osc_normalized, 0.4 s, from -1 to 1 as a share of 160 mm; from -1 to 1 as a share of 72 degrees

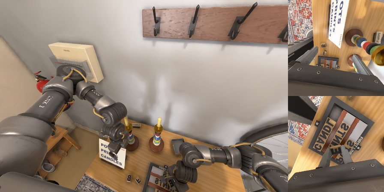R 276 -135 77, -10 15 -98, 83 56 0, 33. L 353 165 231, 0 0 -100, 97 -25 0, 110. Base. Camera 155 -17 826, 74 16 -66, 19 -98 -2

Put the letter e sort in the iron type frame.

[-0.197, 0.412, -0.047, 0.006, 0.004, -0.369, 0.59, 0.000, 0.000, 0.000, 0.000, 0.000, 0.000, -0.99, 0.000, 0.000, 0.000]
